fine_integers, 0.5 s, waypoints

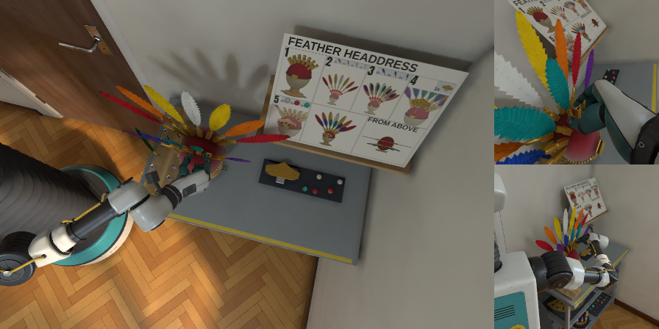R 577 -542 299, 60 62 -51, 70 -71 -4, 11, tips 15 28 124, 15 66 125, 7 43 70, -10 39 63, -21 39 57. Base. Camera 467 -831 1171, 21 19 -96, 69 -72 1
57707,-54235,29865,-22553,-8903,-12546,1120,1540,2828,12401,1536,6583,12537,659,4313,7006,-953,3936,6267,-2127,3949,5750,0,0,0

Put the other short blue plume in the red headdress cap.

54213,-54228,36916,-23251,-11963,-10289,1158,1465,2778,12478,1525,6581,12533,613,4317,7322,-953,4022,6497,-2127,3949,5950,-1,-23,-2
